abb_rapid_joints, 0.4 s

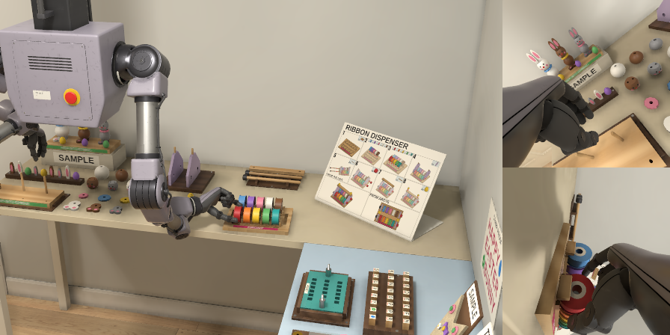R joints -30 5 79 -111 -55 75, 272 -412 855, 11 -93 -35, 95 0 31, 42, tips 15 7 124, 24 85 126, 5 43 72, -11 41 63, -27 38 57. L joints -33 25 138 9 -67 20, 313 323 975, 0 0 -100, -100 0 0, 20, tips 15 -30 125, 22 -65 126, 5 -64 125, -11 -40 67, -27 -37 59. Torso joints 577. Base. Camera -1583 -865 1849, 90 19 -40, 21 -98 0
T_ROB_R: MoveAbsJ [-29.8,5.4,78.9,-110.9,-54.9,75.2], vmax, fine, tool0;
T_ROB_R: g_MoveTo 42.4;
T_ROB_R: Set_thumb [15.1,6.8,124.2];
T_ROB_R: Set_index [24.0,85.1,125.5];
T_ROB_R: Set_middle [5.0,43.4,71.8];
T_ROB_R: Set_ring [-11.4,40.7,62.7];
T_ROB_R: Set_little [-27.1,37.6,56.8];
T_ROB_L: MoveAbsJ [-33.0,24.9,138.2,9.0,-66.7,20.0], vmax, fine, tool0;
T_ROB_L: g_MoveTo 20.0;
T_ROB_L: Set_thumb [15.2,-29.5,124.6];
T_ROB_L: Set_index [22.0,-64.6,125.6];
T_ROB_L: Set_middle [5.0,-64.4,125.2];
T_ROB_L: Set_ring [-11.3,-39.9,66.5];
T_ROB_L: Set_little [-27.0,-37.4,59.4];
Set_torso [577.4];
Set_base [0.0,0.0,0.0];

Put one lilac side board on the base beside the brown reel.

T_ROB_R: MoveAbsJ [-31.3,5.6,83.5,-108.3,-54.1,71.3], vmax, fine, tool0;
T_ROB_R: g_MoveTo 41.3;
T_ROB_R: Set_thumb [15.0,7.9,124.6];
T_ROB_R: Set_index [24.3,85.5,125.5];
T_ROB_R: Set_middle [5.0,43.4,74.0];
T_ROB_R: Set_ring [-11.3,40.2,65.8];
T_ROB_R: Set_little [-27.1,37.6,59.2];
T_ROB_L: g_MoveTo 20.2;
T_ROB_L: Set_thumb [15.3,-29.4,124.6];
T_ROB_L: Set_index [22.1,-64.0,125.8];
T_ROB_L: Set_middle [5.0,-64.0,125.4];
T_ROB_L: Set_ring [-11.3,-40.7,66.1];
T_ROB_L: Set_little [-26.7,-37.5,59.3];
Set_base [-0.1,-0.1,0.0];
